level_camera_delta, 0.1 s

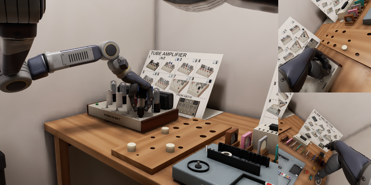R 402 10 485, 0 100 0, 69 0 72, 96, tips 15 -12 123, 21 106 124, 4 106 125, -13 107 122, -28 104 102. L 6 256 906, 1 100 0, -94 1 -33, 22, tips 15 -28 125, 24 -65 125, 7 -64 126, -10 -40 65, -21 -39 59. Base. Camera 342, 0 22 98, 100 0 0

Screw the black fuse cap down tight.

R500500500500500500500 L500501501500520501495t500501500i500504500m500506500r500500501l500500501 B500500500
